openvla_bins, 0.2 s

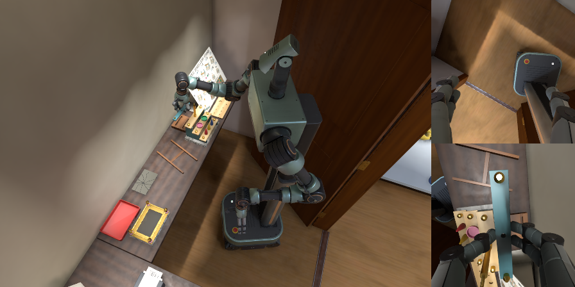R -206 -200 1695, -10 60 79, -88 -42 21, 16, tips 0 -17 145, 12 17 146, -12 17 146. L 127 403 1488, 0 66 75, -10 -75 65, 126, tips 0 75 145, 12 -74 147, -12 -74 147. Base. Camera 1513, 1 -59 -81

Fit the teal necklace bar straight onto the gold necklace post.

146 97 126 128 121 120 3 128 128 128 128 128 128 128 128 128 128 128 128 128 128 128 255 128 128 128 128 128 128 128 128 128 128 128 128
